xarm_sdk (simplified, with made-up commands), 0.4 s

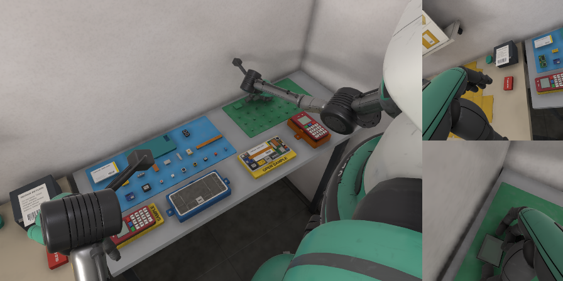R 504 -528 5, 32 -14 -94, -40 -92 0, 30, tips 16 16 107, 16 78 107, 7 43 74, -10 40 66, -22 39 60. L 415 274 341, 0 0 -100, -100 0 0, 96, tips 15 12 123, 21 -106 124, 4 -106 125, -12 -107 122, -28 -104 102. Base. Camera 116 328 812, 39 -53 -75, -83 -56 -3
right.set_servo_cartesian([504.2, -527.8, 5.3, -179.9, -20.2, -23.8])
right.set_gripper_position(264)
right.move_thumb(16.1, 15.8, 107.0)
right.move_index(16.3, 77.7, 107.4)
right.move_middle(6.5, 43.3, 73.7)
right.move_ring(-9.6, 40.3, 65.6)
right.move_little(-21.6, 39.1, 59.6)
left.set_servo_cartesian([414.6, 273.7, 340.6, -180.0, 0.0, -90.0])
left.set_gripper_position(850)
left.move_thumb(15.1, 12.0, 123.1)
left.move_index(21.1, -105.7, 124.2)
left.move_middle(4.0, -106.2, 125.3)
left.move_ring(-12.5, -106.9, 121.5)
left.move_little(-28.1, -104.4, 102.2)
base.move(0.0, 0.0, 0.0)

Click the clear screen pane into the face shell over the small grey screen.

right.set_servo_cartesian([504.3, -527.9, 5.1, -179.9, -20.2, -23.8])
right.set_gripper_position(179)
right.move_thumb(16.6, 21.7, 106.2)
right.move_index(16.8, 71.5, 107.4)
right.move_middle(6.6, 43.3, 73.8)
right.move_ring(-9.6, 40.2, 65.7)
right.move_little(-21.3, 39.2, 59.5)
left.set_servo_cartesian([414.9, 273.7, 340.4, -180.0, 0.0, -90.0])
